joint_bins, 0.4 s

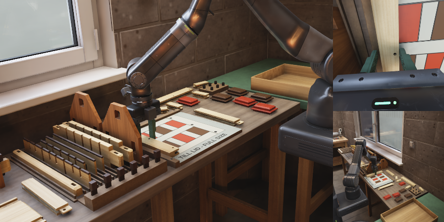R joints -48 58 74 0 49 47, 492 382 837, -1 -1 -100, 2 -100 1, 48. Torso joints 484. Base. Camera -407 1127 1359, 68 -64 -35, -70 -71 -6

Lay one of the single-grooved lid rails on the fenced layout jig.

127 100 140 128 144 129 112 128 128 128 128
